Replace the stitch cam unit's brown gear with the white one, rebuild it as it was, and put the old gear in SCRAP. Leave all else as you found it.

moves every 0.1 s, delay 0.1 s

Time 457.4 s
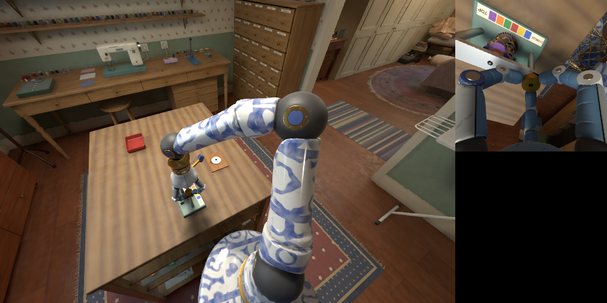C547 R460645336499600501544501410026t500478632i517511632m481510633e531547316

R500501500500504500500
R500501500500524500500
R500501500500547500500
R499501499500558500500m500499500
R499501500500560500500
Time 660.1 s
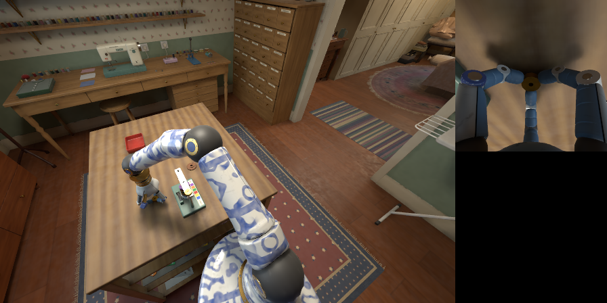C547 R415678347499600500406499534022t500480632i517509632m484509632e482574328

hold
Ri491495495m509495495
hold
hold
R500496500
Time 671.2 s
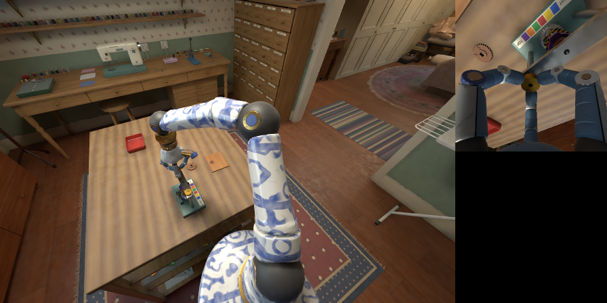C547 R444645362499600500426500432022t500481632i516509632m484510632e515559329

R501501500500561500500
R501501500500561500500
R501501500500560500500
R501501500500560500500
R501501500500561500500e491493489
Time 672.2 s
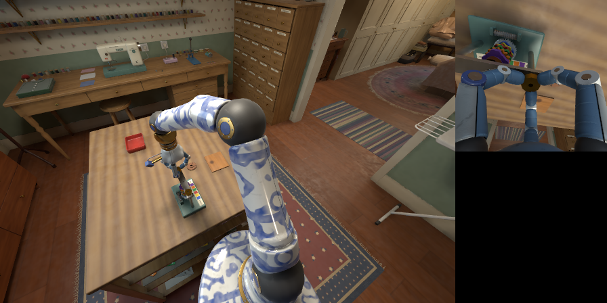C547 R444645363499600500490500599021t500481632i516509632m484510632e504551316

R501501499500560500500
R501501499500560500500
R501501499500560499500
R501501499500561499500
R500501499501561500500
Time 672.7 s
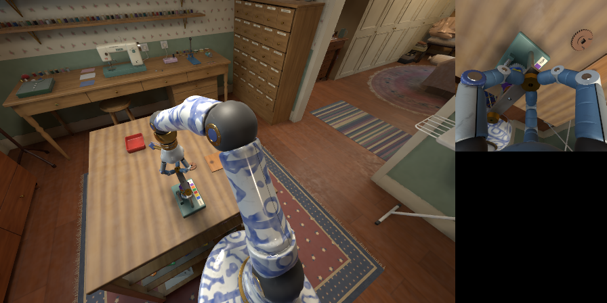C547 R444644363499600500584500555021t500481632i516509632m484509632e499549312

R500501499501560500500t500506496i491495494m508494494
R500501499500561500500t500502499i497498498m503498498e493498493
R500501499500557500500t500499500i501500500m499500500
R500501499500536500500t500499500i501501500m499501500
R500501499500513499500t500498500i501501500m498501500
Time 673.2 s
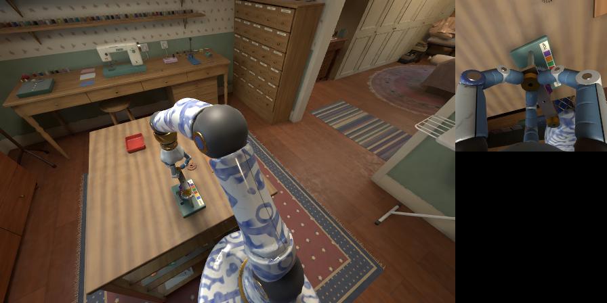C547 R444645362499600500584501445024t500479632i518509632m483510632e493548307

Rt500498500i501502500m498501500
Rt500498500i502501500m498501500
R500501500500496500500
R500501500500475500500i501501500m498501500
R500501500500453500500i501501500
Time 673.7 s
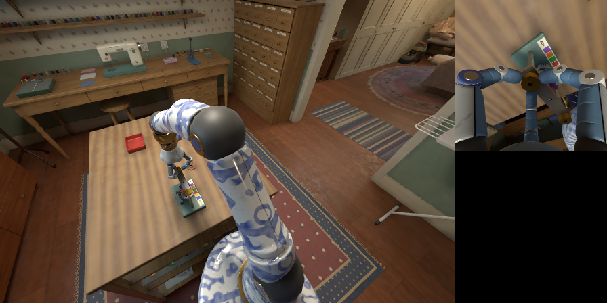C547 R444645362500600500582500443029t500477632i520511632m481511632e493549307

R501501501500442500500
R500501500500440500500
R500501500499439500500e512501509
R500501500499439500500
R501501501499440500500
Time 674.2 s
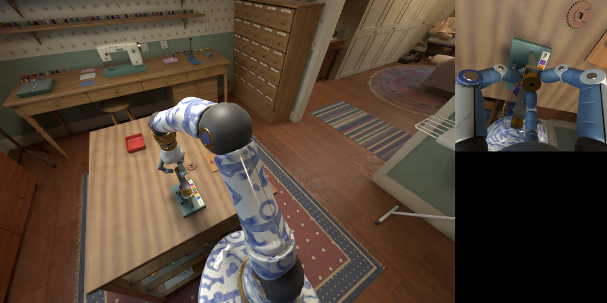C547 R444645362500600501593499536031t500476632i520511632m480512632e497549311

R500501500500440501500
R500501500500440501500
R500501500500440500500e512503511
R500502500500439499500
R500501500499439500500
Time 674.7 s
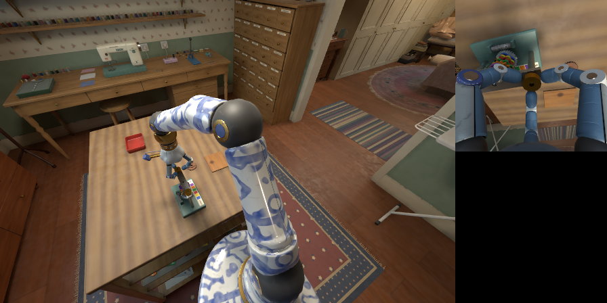C547 R444645362500600501511499599031t500476632i520511632m480512632e503550316

R500501499499439500500
R501501500500440500500
R501502500500440500500
R500501500499440500500e512508513
R500501500499440500500
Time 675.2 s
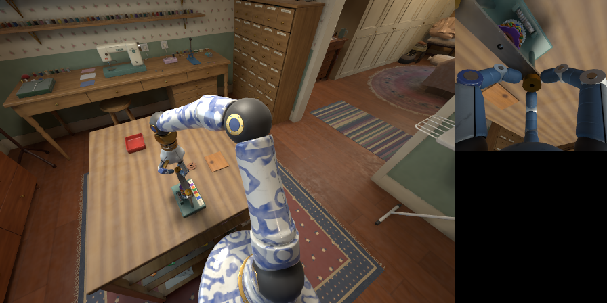C547 R444645362499600501416499554031t500476632i520511632m480512632e508553321

R500501500500439500500
R500501500500439500500
R500501500500440500500e511511513
R500502500500440500500
R500501500500440500500
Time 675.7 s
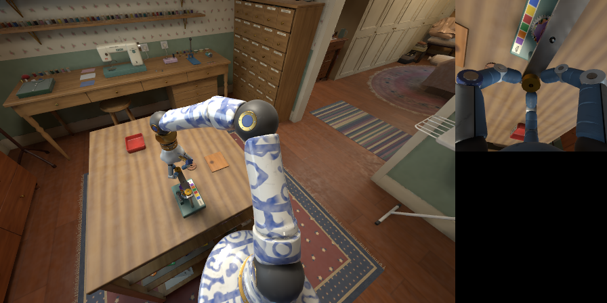C547 R444645362499600500414499449031t500476632i520511632m480512632e514558328

R500501500500440500500
R500501500500439500500t500503500i498499500m502499500e509515514
R500502500500439499500t500505500i496498500m503498500
R500501500500444500500
R500501500500465500500t500504500i496498500m503498500
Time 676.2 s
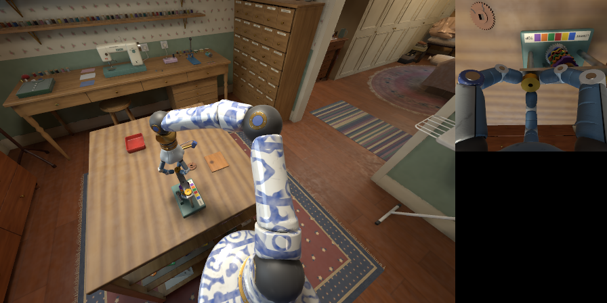C547 R444645362500600500517500401026t500480632i518510632m482511632e520566336

R500501500500486500500t500498500i496498500m504498500
Rt500499500i499500500m501500500
Rt500503498i495497497m505497497
R500502500500505500500t500508496i490494493m509495494
R500502500500525500500t500507496
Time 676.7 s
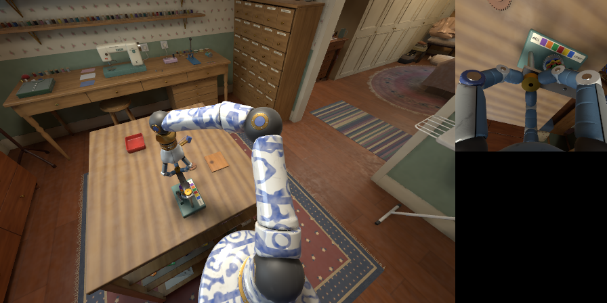C547 R444645362500600500538500407024t500480632i517510633m483510632e520567336

R500501499500547500500i491495494e495489491
R500501499500558500500
R500501500500560500500t500507496i489495493m509494494
R501501500501561500500t500508496i488495492m510493493
R500501500501561500500t500508495i487494492m511493492e492486487
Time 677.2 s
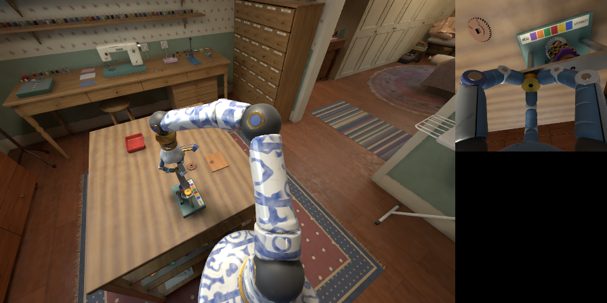C547 R444645362500600500452500412021t500481631i516508632m484510631e516560330

R500501500500561500500
R501501500500561500500
R501500500500561500500
R501501500500561500500
R501501500501560500500
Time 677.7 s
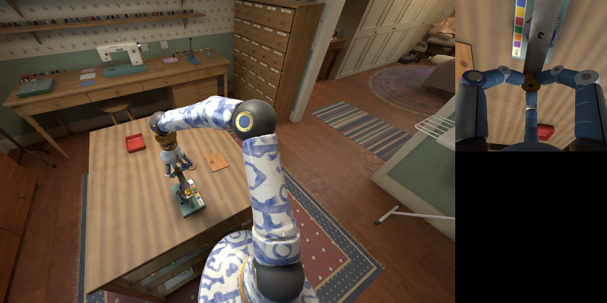C547 R444645362500600500400500504021t500482631i516509632m484510631e510555324

R501501500501560500500e492492488
R501501500500561500500
R501501500500561500500
R501501499501560500500i487495492m510492493
R501501499501560500500
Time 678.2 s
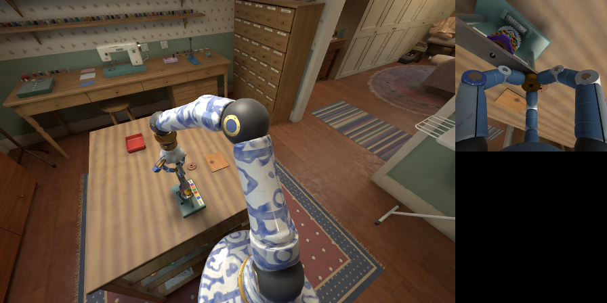C547 R444645362500600500449500586021t500482631i516508632m484510631e506552319

R501501499500560500500
R501501499500561500500
R501501499500561500500e493497491
R501501499500561500500
R501501499500560500500i486496492
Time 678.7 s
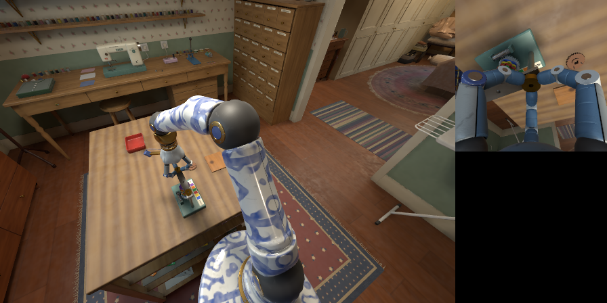C547 R444645363500600500553500585021t500482631i516509632m484510631e501550314

R501501499500560500500
R501501499500561499500
R501501499500560499500t500506497i489497494m508494495
R501501499500560500500t500502499i496499498m503498498
R501501499501556500500t500499500i501500500m500501500e494498493
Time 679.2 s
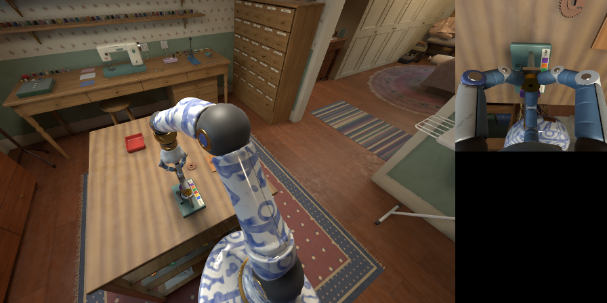C547 R444645363500600500600500491021t500481631i516509632m484510631e495549309

R500501499500537499500t500499500m499501500
Rt500498500i502501500m499501500
R500501500500502500500m498501500
Rt500498500i502502500m497501500
R500501500500496500500m498501500
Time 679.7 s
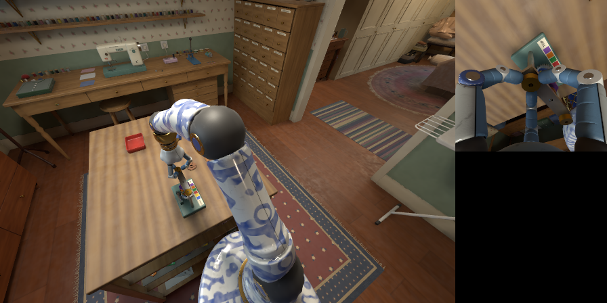C547 R444645362500600500581500441026t500479632i518510632m483511632e493549307

R500501500500475500500
R501501500500453500500t500499500i501501500m499500500
R501501500500442500500i501501500
R500501500500440500500
R500501500500439500500t500499501m499500501
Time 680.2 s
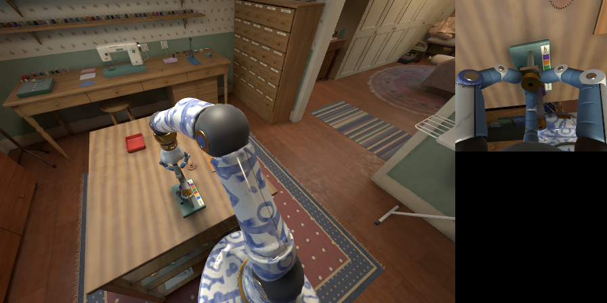C547 R444645362500600501600500504030t500477632i520511632m480512632e496549310

R500501500499439500500
R500501500499440500500e512502510
R500501500500440500500
R501501500500440500500
R500501500499440500500
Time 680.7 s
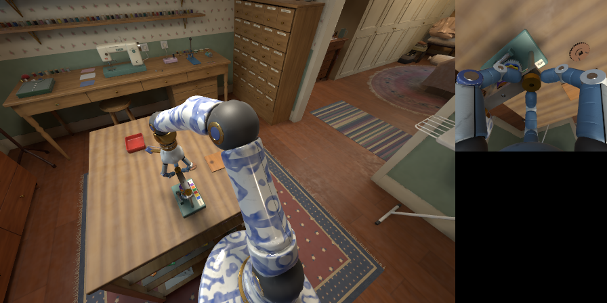C547 R444645362500600501551499586032t500476633i521512632m479512633e501550314

R500501500499439500500
R500501500500439500500e513504511
R500501500500439500500
R500501500499440500500
R500501500499440500500
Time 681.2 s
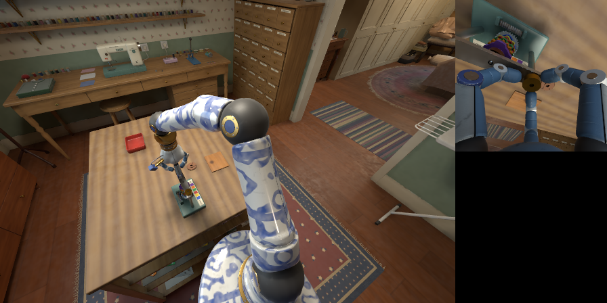C547 R444645362500600501438499578032t500476633i521512632m479512633e507553320

R500501500500440500500
R501501500500440500500
R500501500500439500500e512509513
R500501500500440500500
R500501500500440500500
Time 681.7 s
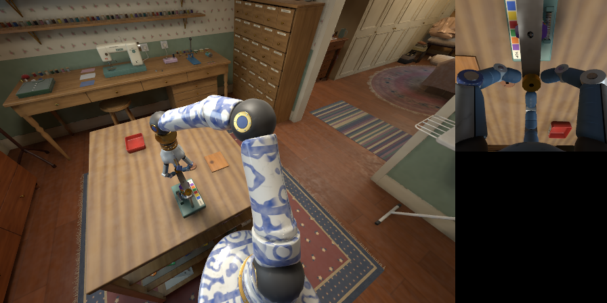C547 R444645362499600501402499480032t500476633i521512632m479512633e513557326

R500501499500439499500
R500501500500439499500e510513514
R500501500499440500500
R500501500499440500500t500503500i498499500m503499500
R500501500500440500500t500505500i496498500m505498500
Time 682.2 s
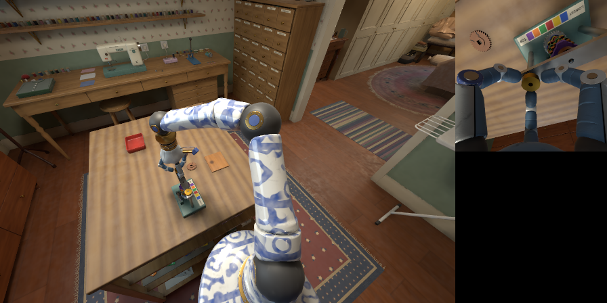C547 R444645362500600500464500407032t500476633i521512632m479512633e517562332

R500501500500443500500t500505500m505497500e508514511
R500502500500464500500t500504500i496498500m504497500
R500502500t500498499i496498500m500500499
Rt500500499i498499499m503499498
R501501500500500500500t500505497i494496496m508496495
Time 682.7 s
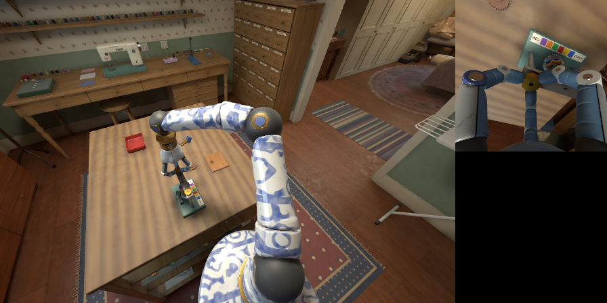C547 R444644362500600500538500407024t500480633i517510633m483509633e520567337

R500501500t500508496i491495493m511494493
hold
R500501500500504500500i492495495
R500501500500525500500m509495494
R500501500500547500500
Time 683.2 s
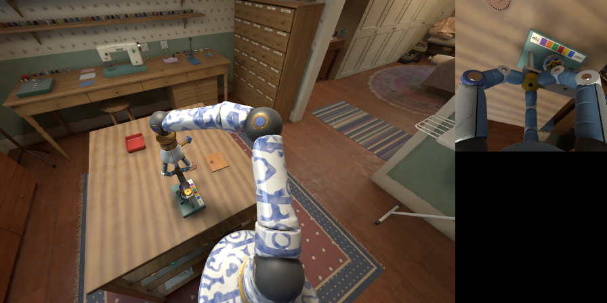C547 R444645362500600500532500405021t500481632i516509632m484509632e520566336

R500501500501558500500i491495495m510494494e493485488
R501500500501561500500t500507496i489495494m511493493
R501500500500561500500t500508495i488494493m512492492
R501501500500561500500t500509495i488494492m513492491
R501501500500561500500
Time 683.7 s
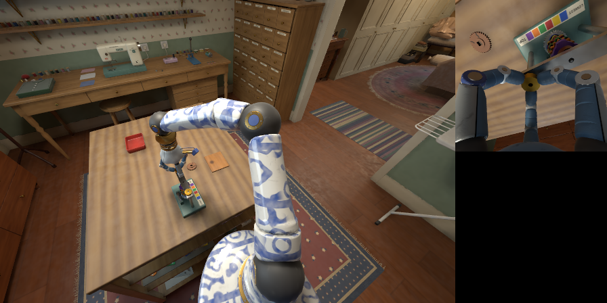C547 R444645362500600500442500418021t500481632i515509632m484509632e516560331

R501501500500561500500e492489488
R501501500500561500500
R501501500500560500500
R501501500501560500500
R501501500501561500500
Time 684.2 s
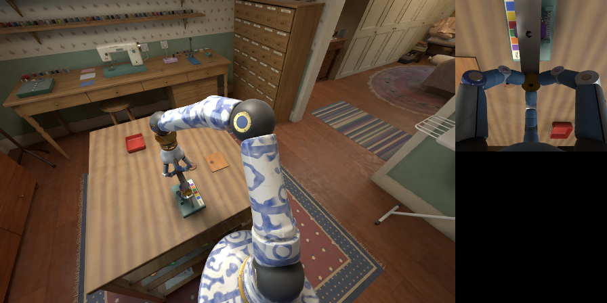C547 R444645363500600500403500525021t500482632i515510632m484509632e509554323

R501501499500561500500e492493488
R501501499500561500500
R501501499500560500500
R501501499500561500500
R501501499500560500500
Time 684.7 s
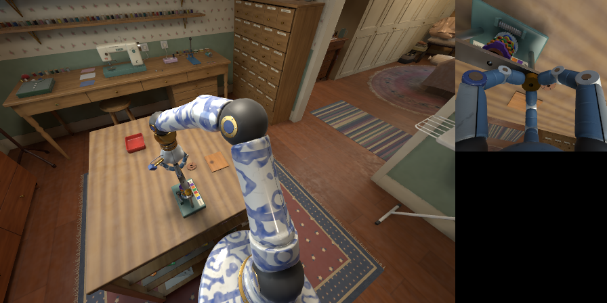C547 R444645363500600500478500598021t500482632i516510632m484510632e504551317

R501501499501561500500
R501501499501561500500e492496490
R501501499500560500500
R501501499500561500500
R501501499500560500500
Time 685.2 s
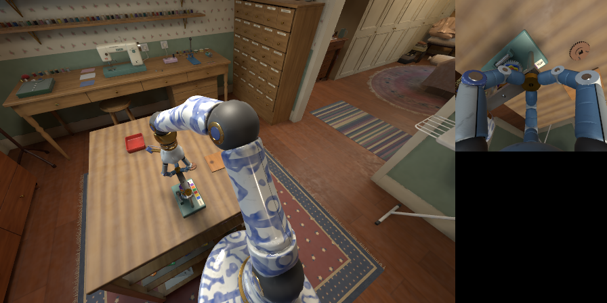C547 R444645362500600501570500571021t500481632i516509632m484509632e500549313

R501501499500560500500
R500501499500560500500t500506496i490495494m510494493
R500501499500561499500t500502499i497498499m504498498
R500501499500557499500t500499500i501500500m500501500e493499493
R500501499500536500500t500499500i501501500m499501500
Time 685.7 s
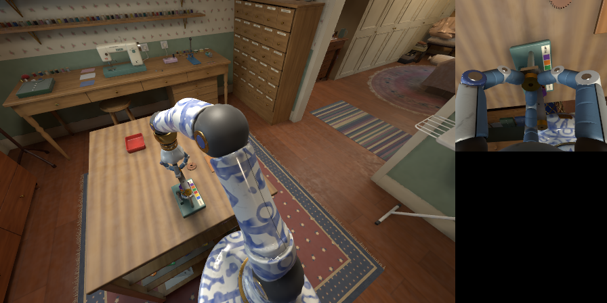C547 R444645363500600500595500470021t500481632i516509632m484509632e494549308

R501501500500514500500t500498500i501502500m498501500
Rt500498500i501502500m497501500
Rt500497500i502502500m497501500
hold
R500501500500496500500m498501500
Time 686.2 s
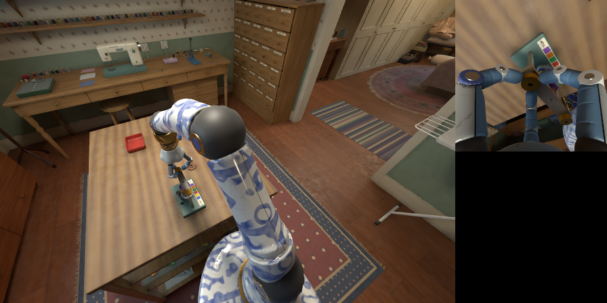C547 R444645362500600500581500441028t500477632i519511632m482511633e493549307

R500501500500475500500
R500501500500453500500i501500500
R500501500500442500500
R500501500500440500500
R500501500500440500500
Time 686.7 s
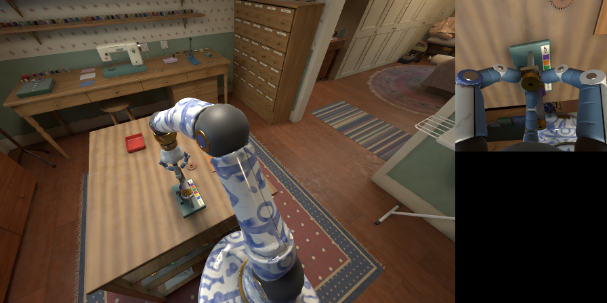C547 R444645362500600500600500493031t500476632i520512632m480512633e495549309

R500501500500439500500
R500501500499439500500e513502510
R501502500499439500500
R501502500499440500500
R500501499500439500500
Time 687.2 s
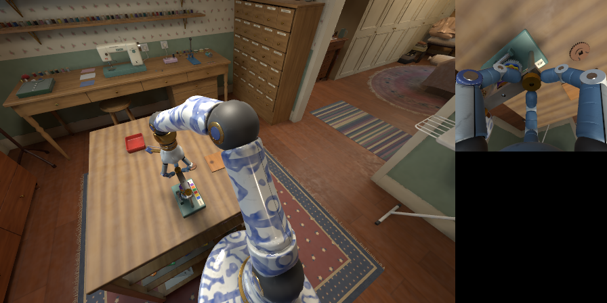C547 R444645362500600501551499586032t500476632i520512633m480512633e501550314

R500501500500440500500
R500501500499440500500e512504511
R500501500499440500500
R500501500500440500500
R500501500500440500500
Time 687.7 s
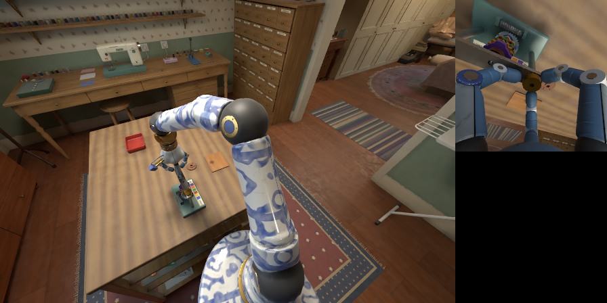C547 R444645362500600501447499585032t500476632i520512633m480512633e506552319

R500501500499439500500e512508513
R500501500499440500500
R500501500500439500500
R500501500500439500500
R500501500500439500500e511512514
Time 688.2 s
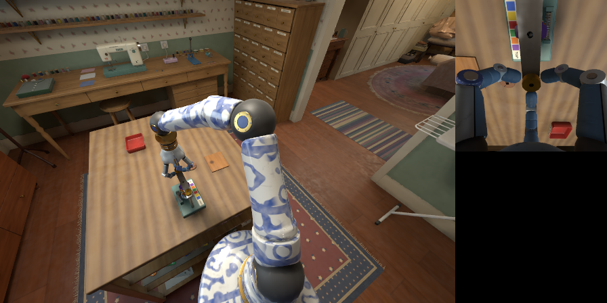C547 R444645362499600500400499491032t500476632i521512633m480512633e512556325

R500502500500440500500
R500502500500439500500
R500501500500440499500
R500501500500440499500t500503500i498499500m502498500e509514513
R500501500500440500500t500505500i496498500m504497500
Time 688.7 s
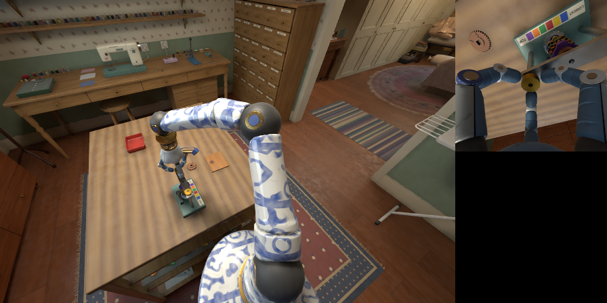C547 R444645362500600500463500407032t500476632i521512633m480512633e517562332

R500501500500444500500t500505500m504497500
R500501500500463500500t500504500i496498500m504497500
Rt500498500i496497500m501500500
Rt500502498i496497497m505498497
Rt500506495i491494493m510495493
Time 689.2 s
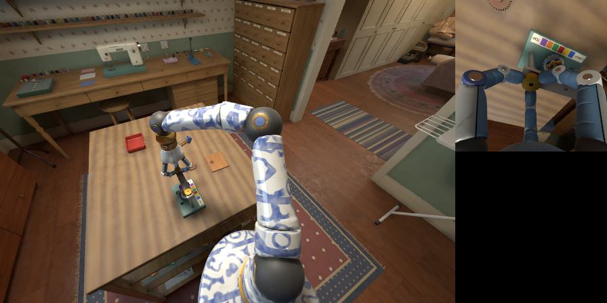C547 R444645362500600500538501407024t500480633i517510633m482509633e520567336

R500502500500504500500
R500501500500524500500
R500500500500546500500t500506497i492496495
R500500500500557500500i492495495e493487489
R500501500500560500500t500507497i490494494m510494494
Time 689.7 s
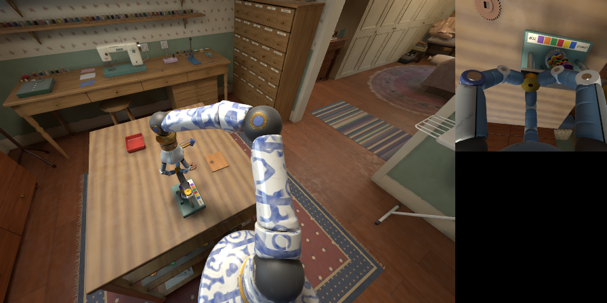C547 R444645362500600500505500400022t500480631i516509632m484509632e519565334

R501501500500560500500t500508496i489494493m511493493
R501501500500559500500i488493492m512492492
R501501500500559500500
R501501500500560500500e492489488
R501501500501560500500
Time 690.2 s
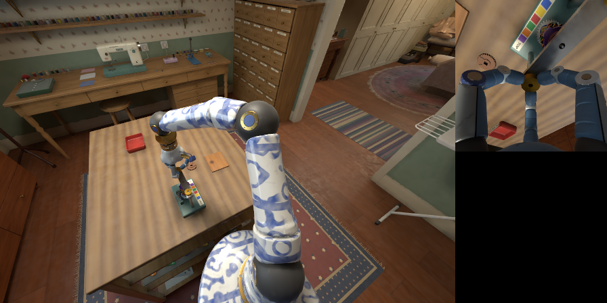C547 R444645362500600500415500448021t500481631i516509632m483509632e514558328

R501501500500559500500
R501501500500559500500
R501501500500560500500
R501501499500560500500e492493489
R501501499500559500500
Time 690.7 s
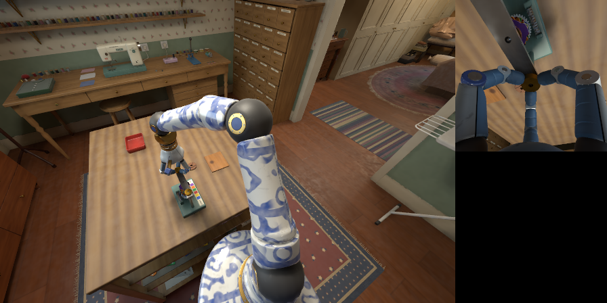C547 R444645363500600500420499560021t500481632i516509632m483509632e507553321

R501501499500560500500
R501501499501560500500
R501501499500559500500
R501501499500559500500
R501501499500555500500
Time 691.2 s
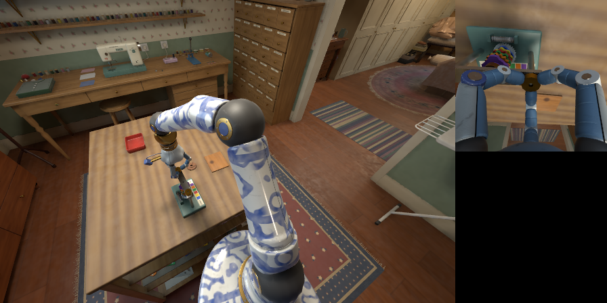C547 R444645363499600500516500599022t500481632i517508632m484510632e502550315

R501501499500549500500e494497493
R500501499500544500500t500507496i488498493m507491493
R500501499500538499500i486498493m508490493
R500501499500532499500t500508495i485498492m508489492
R500501499500525500500m508487492
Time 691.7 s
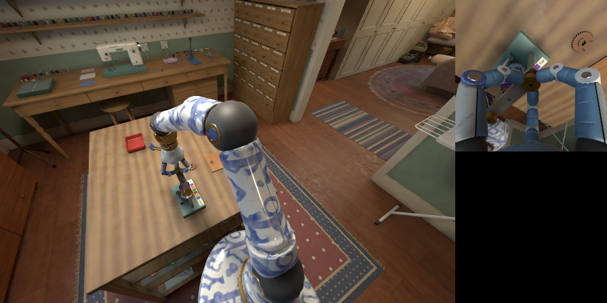C547 R444645363500600500582500557022t500481632i518505632m486512632e498549312

R500501499501515500500i484500492
hold
R500501499500502500500i483501491m507485491
hold
Rt500506497i488498494m507491494
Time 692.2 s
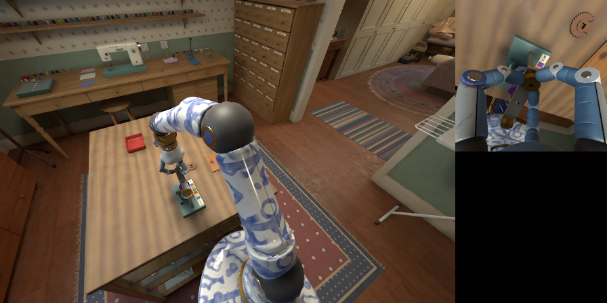C547 R444645362500600501591500541022t500481632i519505632m486512632e498549311

Rt500502499i495500498m502496498
Rt500499500i501500500m500501500
Rt500498500i501501500m499501500
R500501500t500498500i501501500m498501500
Rt500497500i501502500m497501500
Rt500495500i504504500m493502500
